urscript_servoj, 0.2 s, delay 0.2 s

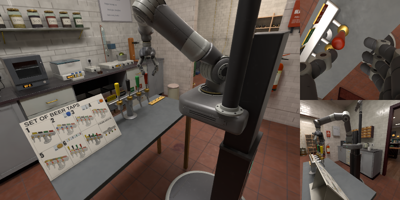R joints -55 49 -87 107 23 92 67, 555 -40 1147, 1 0 -100, -77 -64 0, 50, tips 0 -38 176, 30 35 178, 0 35 178, -30 35 178. Torso joints 847. Base. Camera -190 668 1392, 66 -62 -42, -70 -71 -6
servoj([-0.9653, 0.8498, -1.5247, 1.8593, 0.4071, 1.5987, 1.1742])
rq_move(171)
set_thumb([0.000, -0.038, 0.176])
set_index([0.030, 0.035, 0.178])
set_middle([0.000, 0.035, 0.178])
set_ring([-0.030, 0.035, 0.178])
set_torso([0.847])
set_base([0.000, 0.000, 0.0000])

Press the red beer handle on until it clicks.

servoj([-1.1003, 0.7680, -1.6648, 1.9651, 0.3049, 1.6145, 1.1514])
rq_move(172)
set_index([0.030, 0.036, 0.178])
set_middle([0.000, 0.036, 0.178])
set_base([0.000, 0.000, 0.0001])
